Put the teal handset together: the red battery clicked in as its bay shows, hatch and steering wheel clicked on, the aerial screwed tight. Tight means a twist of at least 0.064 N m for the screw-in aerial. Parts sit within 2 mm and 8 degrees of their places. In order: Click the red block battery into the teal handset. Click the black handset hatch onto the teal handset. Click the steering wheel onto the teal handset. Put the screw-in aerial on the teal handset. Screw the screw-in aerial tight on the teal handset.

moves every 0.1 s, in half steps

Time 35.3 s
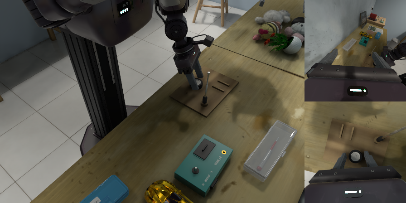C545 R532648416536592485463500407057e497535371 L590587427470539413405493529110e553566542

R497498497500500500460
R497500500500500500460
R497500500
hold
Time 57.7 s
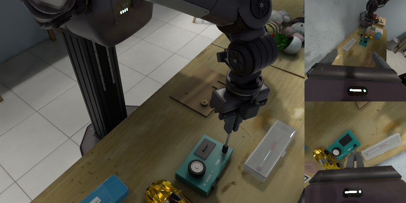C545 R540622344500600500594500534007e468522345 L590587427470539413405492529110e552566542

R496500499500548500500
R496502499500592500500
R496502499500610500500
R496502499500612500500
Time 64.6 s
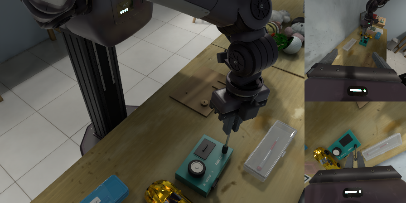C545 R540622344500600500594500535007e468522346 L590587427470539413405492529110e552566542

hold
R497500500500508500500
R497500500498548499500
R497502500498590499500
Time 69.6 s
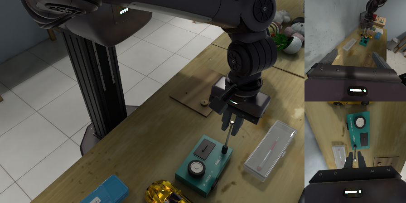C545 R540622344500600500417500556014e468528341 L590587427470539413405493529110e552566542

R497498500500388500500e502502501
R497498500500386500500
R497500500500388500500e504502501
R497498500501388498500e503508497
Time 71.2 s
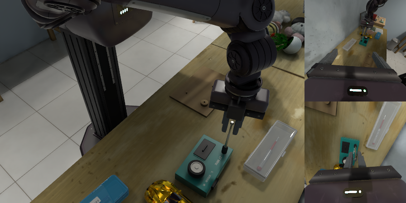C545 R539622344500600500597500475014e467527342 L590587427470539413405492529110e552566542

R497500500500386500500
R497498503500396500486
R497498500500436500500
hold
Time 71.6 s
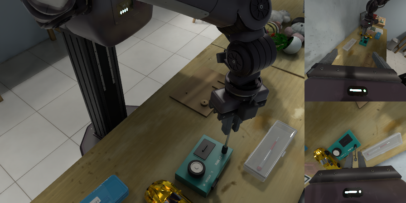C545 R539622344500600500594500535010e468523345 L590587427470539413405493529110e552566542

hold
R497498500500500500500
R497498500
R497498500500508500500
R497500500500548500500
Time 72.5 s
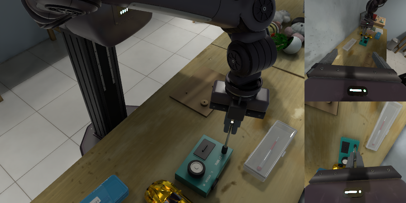C545 R540622344500600500591500458007e467529341 L590587427470539413405493529110e552566542

R496502499500614500500
R496502499500614500500e503524490
R496502499500612500500e504516495
R496502499500612500500e503506500
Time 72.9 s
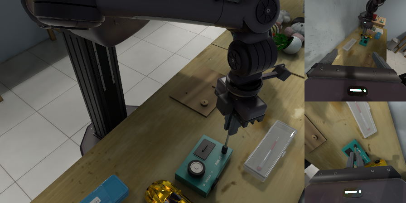C545 R540622344500600500526500403007e468533338 L590587427470539413405492529110e552566542

R494502501500612500500e503504500
R494502501500612500500e504502501
R494502501500612500500e505498504
R496502502500612500500e506502502
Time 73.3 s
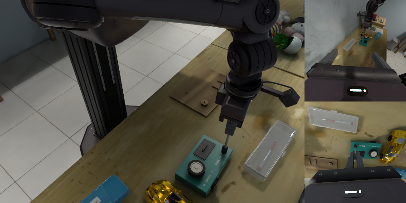C545 R540622344500600500443500418007e467533338 L590587427470539413405493529110e552566542

R496502502500614500500e504504501
R496502502500614500500e504504501
R496502502500612500500e506504502
R496502502500612500500e504504501
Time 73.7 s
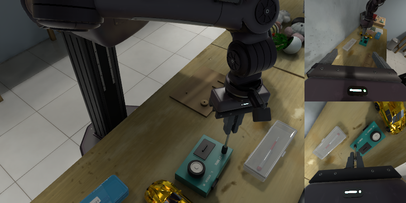C545 R540622344500600500400500490007e467534338 L590587427470539413405492529110e552566542

R496502502500612500500e507500503
R496502502500612500500e507506501
R496502502500612500500e507502503
R497502500500612500500e506504502
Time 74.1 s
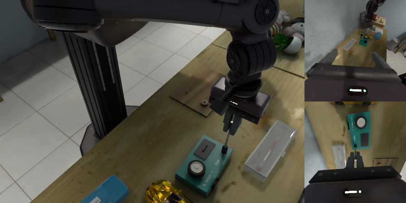C545 R540622344500600500428500570007e467534338 L590587427470539413405492529110e552566542

R497502500500612500500e506502502
R497502500500612500500e506502502
R497502500500612500500e506498505
R497502500500612500500
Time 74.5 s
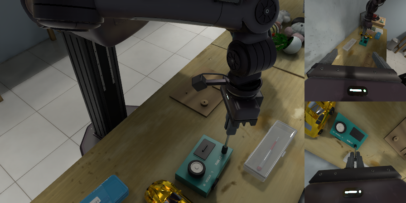C545 R540622344500600500506500600007e467533338 L590587427470539413405493529110e552566542

R497502500500612500500e506508499
R497502500501614498500e504502501
R497502500500606500510
R497502500500564500508
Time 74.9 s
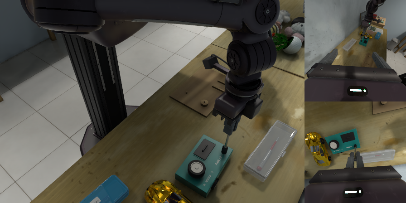C545 R540622344500600500579500561007e468535338 L590587427470539413405493529110e553566542

hold
hold
hold
hold
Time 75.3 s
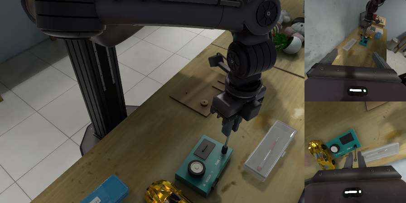C545 R539623344500600500584500554015e467536337 L590587427470539413405493529110e552566542

hold
hold
R498502499507480503518
R498506499512454510500
R498510499515432517500e553486543
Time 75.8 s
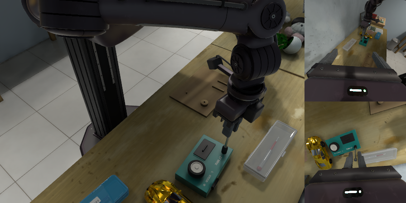C545 R540624344496600504574500567015e470536338 L590587427470539413405493529110e552566542

R497510500517416521500e574478567
R500508500512408523500e585486583
R500510500507408523500e587500593
R499512502502406522500e579506594
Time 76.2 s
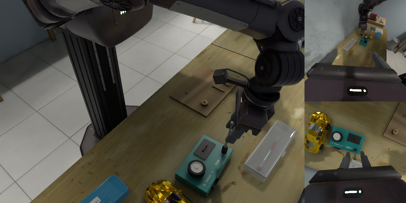C545 R540626344474597504515500599033e487533355 L590587427470539413405492529110e552566542

R496512502498404522500e562510583
R496512502495404519500e540508563
R494514501492404517500e522498543
R494514501490404512500e504484524
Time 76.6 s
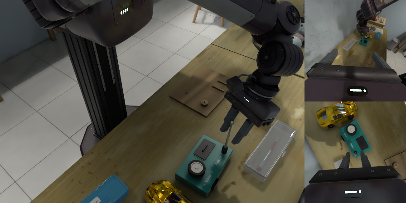C545 R540629344466591477445500583033e495532368 L590587427470539413405492529110e552566542

R494514501490404510500e490478502
R494514501491404505500e479478481
R496514499492402504500e467482461
R496514499494402501500e455490438
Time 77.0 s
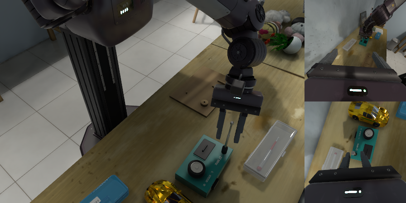C545 R539633345488587452403499523033e489527364 L590587427470539413405492529110e553566542

R497514500498402499500e439506413
R498514499501404498500e423528392
R498514496501404498500e405550385
R499514494498404499500e396546403
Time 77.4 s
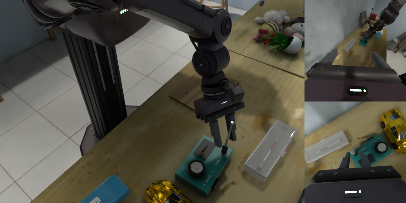C545 R539636344525587458413500450033e472531342 L590587427470539413405493529110e553566542

R500514497498406499500e396524432
R501512498500406500500e402512452
R503512500500406500500
R502514501501408498500e421540465
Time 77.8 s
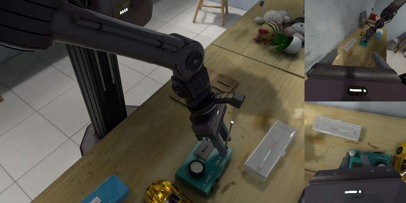C545 R540639344547587484468499405033e451536330 L590587427470539413405493529110e552566542

R503514500501410498500e435568466
R501512498501420498500e456570475
R500510500501434498500e478554485
R500506503500450500500e496536492
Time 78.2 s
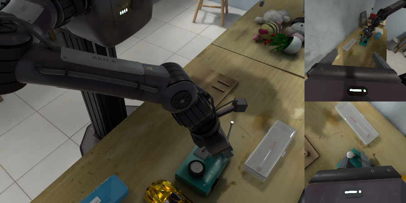C545 R541642344548586514527500404033e440549325 L590587426470539413405492529110e553567542

R497504503500468500477
R497500503500484500500
hold
hold
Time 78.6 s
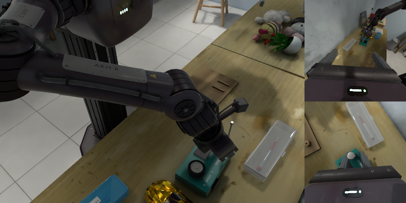C545 R541643345545587521542500409033e440551324 L590587427470539413405493529110e552566542

hold
hold
hold
hold
R497500500500500500496
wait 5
R497502500
hold
hold
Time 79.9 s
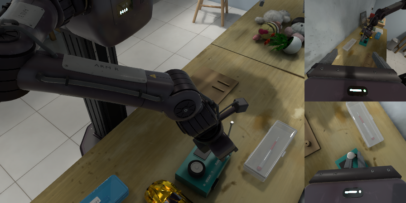C545 R541643345545587521541500409013e440551324 L590587427470539413405493529110e553566542

R498504499500514500500
R498506499500530500500
R498508499500546500500
R498508496500558500500e506506499
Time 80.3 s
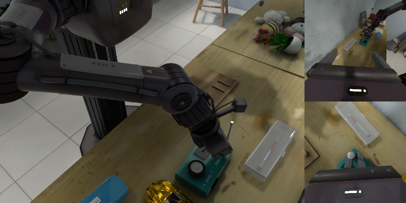C545 R541643344550586507516500401013e439552324 L590587427470539413405493529110e553566542

R498508496500564500500e517502501
R498508496502566501500e533502503
R498508496502566501500e546502506
R498508496502566501500e558500511
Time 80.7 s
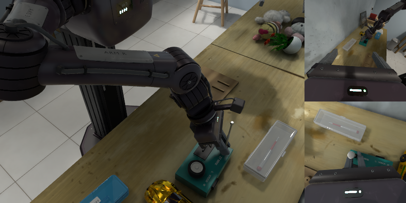C545 R541643344547586483467500406013e445552325 L590587427470539413405493529110e553566542

R495508496500566500500e567500515
R495506496500566500500
R495506496502566501500
R495506496503566500500
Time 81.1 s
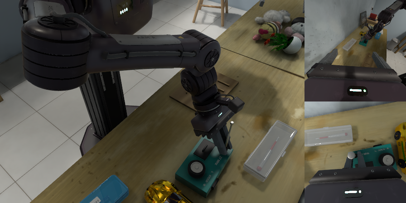C545 R540643343533587463426500433013e460552329 L590587427470539413405492529110e553567542

R495506496501566498500e581498539
R494506498500562500500e581478549
R494502498500548500500e557476541
R494500498500530500500e534486528
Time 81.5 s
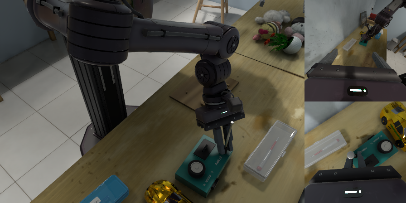C545 R540643343517586452406500467013e475548338 L590587427470539413405492529110e553567542

R496498499500522500500
R496498499500518500500e522494518
R497498500501510498500
R498498499500504500500
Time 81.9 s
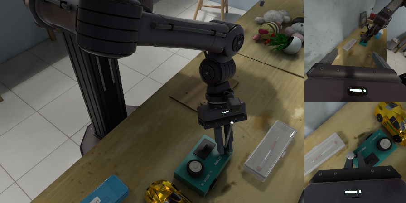C545 R540643343512587451403500476013e478547341 L590587427470539413405493529110e553566542

R497498500
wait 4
R498496499
hold
hold
hold
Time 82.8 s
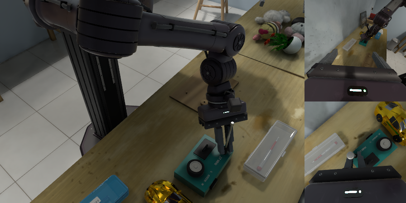C545 R540643343512587451403500477013e479547341 L590587427470539413405492529110e552566542

R497498500500500500511
hold
hold
hold
hold
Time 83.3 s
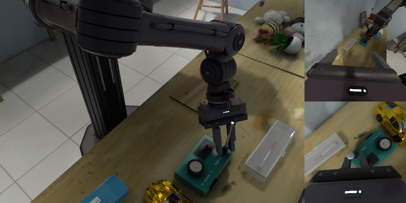C545 R540643343512587451403500477024e479547341 L590587427470539413405493529110e552566542

hold
R498498499500490500500e496486502
R500498497500472500500e481480492
R500498497500450500500
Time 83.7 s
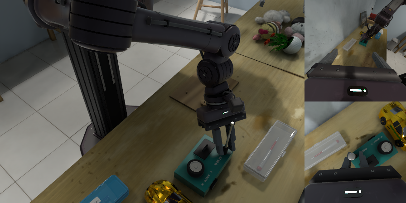C545 R540643342519587454408500462024e477544340 L590587427470539413405492529110e553567542

R498500499500432500500
R500500500501422498500
R500498503501418498500
R501498506501416498500e403520458
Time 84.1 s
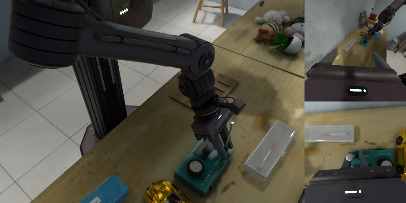C545 R541643343541587472445500416024e459543331 L590587427470539413405493529110e553567542

R501498506501416498500e402546460
R500498503501418498500
R499500502500418500500e441536484
R499498504500416500500
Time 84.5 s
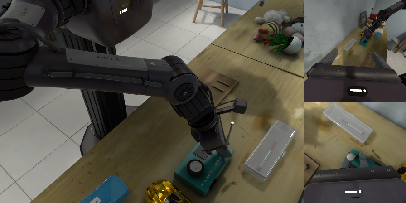C545 R541643344549587502505500400024e441550325 L590587427470539413405493529110e552566542

R497500503501416498500
R496498502501436498486
R496498502500472500500
R499498502500494500500
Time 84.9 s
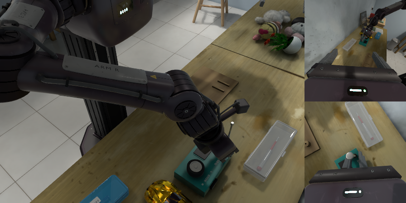C545 R541643344545587521541500409014e440551324 L590587426470539413405492529110e553566542

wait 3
R497498500500500500496
hold
hold
R498502499500514500500
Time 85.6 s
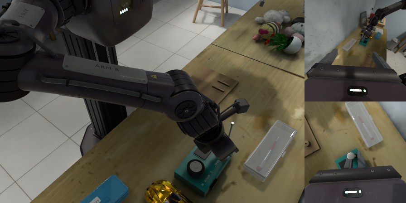C545 R541643344546587520540500408013e440551324 L590587427470539413405492529110e552566542

R498504499500530500500
R497504497500546500500
R498504496500560500500
R498504496500566500500e519500502
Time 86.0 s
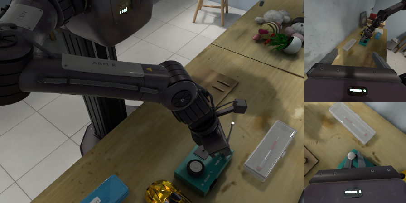C545 R541643344550586501503499400013e439553324 L590587427470539413405493529110e553566542

R495504496502566501500
R495504496502566501500
R495504496502566501500
R495504496502566501500
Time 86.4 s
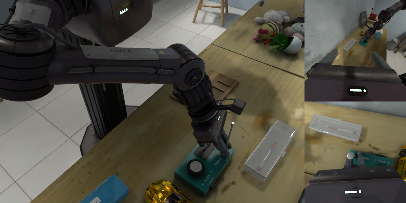C545 R541643343545587478456500410013e447552325 L590587427470539413405493529110e553567542

R495502496500566500500
R495502496500566500500e581500527
R494502498500566500500
R494502498500568500500e583492541
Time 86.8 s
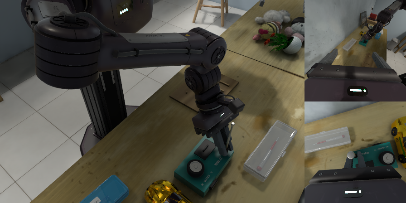C545 R541643342529586459418500443014e464552331 L590587427470539413405493529110e553567542

R494502498502564501500e581476549
R496498499500546500500e556476539
R496496499500528500500
R496496499500520500500e523492519
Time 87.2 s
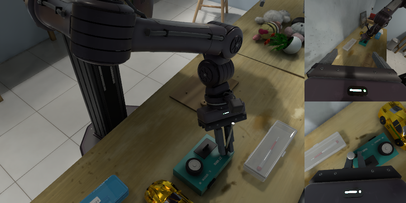C545 R540643342515587452404500471013e476549338 L590587427470539413405492529110e553566542

R496496499500518500500e522486520
hold
hold
R497496500
hold
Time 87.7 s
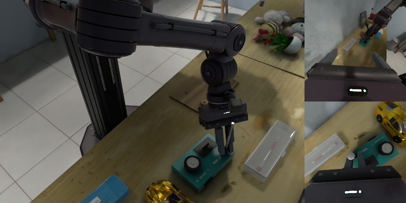C545 R540643342512587452403500476013e478547341 L590587427470539413405492529110e552566542

R497496500500502500527
hold
hold
hold
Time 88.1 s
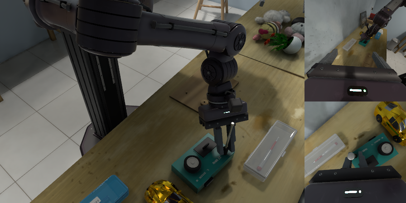C545 R540642342511587452403500477027e478547341 L590587427470539413405493529110e552566542

hold
hold
R496498502500498500505
R491488521503498500500e506476512
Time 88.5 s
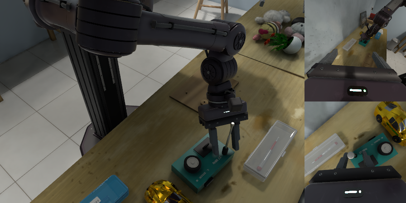C545 R540642343512587452403500477045e478546341 L590587427470539413405492529110e552566542

R487470541507500501500e510450526
R486448556509500502500e507430536
R482432560509500502500e501418544
R483434550506502502500e494428539
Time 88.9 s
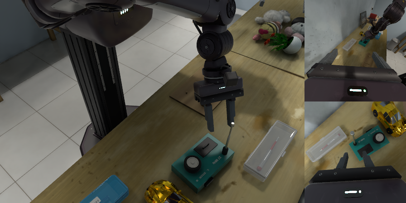C545 R537630355511589457403500476045e479531348 L590587427470539413405492529110e552566542

R487446536506500502500e492446532
R492464522e494462523
R496476512e496476517
R495488506e500490510
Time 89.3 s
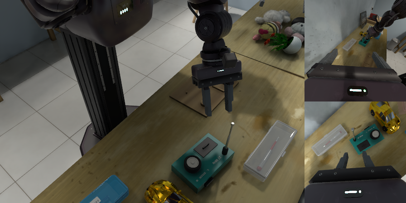C545 R536623360510590459403500476045e477522353 L590587427470539413405492529110e553566542

hold
hold
hold
hold
